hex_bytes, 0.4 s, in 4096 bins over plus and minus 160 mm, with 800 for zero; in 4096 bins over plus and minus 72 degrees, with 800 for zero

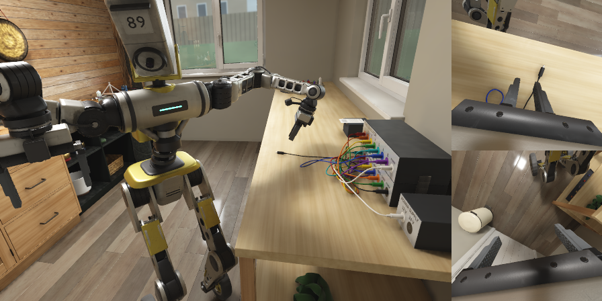R -356 247 443, 0 100 0, 83 0 56, 110. L 265 398 1071, -41 91 8, 22 1 98, 28. Base. Camera 507, -2 38 92, 100 6 0

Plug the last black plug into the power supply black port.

800800800800800800000887A0A9817F6872802BE7800800800
